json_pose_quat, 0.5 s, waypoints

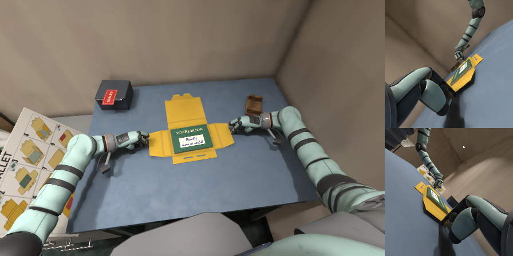R 446 -302 796, 21 55 -81, 29 76 59, 0, tips 18 36 68, 16 32 101, 5 37 63. L 482 23 796, 9 -58 -81, -12 80 -59, 0, tips 17 -36 68, 16 -34 102, 5 -37 62. Base. Head -17 50. Camera 114 -24 1390, 54 -19 -82, -29 -96 3
{"right": {"position": [0.446, -0.302, 0.796], "rotation": [0.057, 0.174, 0.935, 0.303], "gripper": 0.000, "thumb": [0.018, 0.036, 0.068], "index": [0.016, 0.032, 0.101], "middle": [0.005, 0.037, 0.063]}, "left": {"position": [0.482, 0.023, 0.796], "rotation": [0.025, -0.072, 0.948, -0.308], "gripper": 0.000, "thumb": [0.017, -0.036, 0.068], "index": [0.016, -0.034, 0.102], "middle": [0.005, -0.037, 0.062]}, "base": [0.000, 0.000, 0.000], "head": [-0.296, 0.875]}

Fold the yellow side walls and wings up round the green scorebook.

{"right": {"position": [0.447, -0.291, 0.813], "rotation": [0.053, 0.175, 0.939, 0.292], "thumb": [0.018, 0.037, 0.068], "index": [0.012, 0.049, 0.107]}, "left": {"position": [0.480, 0.011, 0.813], "rotation": [0.021, -0.075, 0.951, -0.299], "thumb": [0.018, -0.037, 0.068], "index": [0.013, -0.048, 0.107]}, "head": [-0.294, 0.874]}
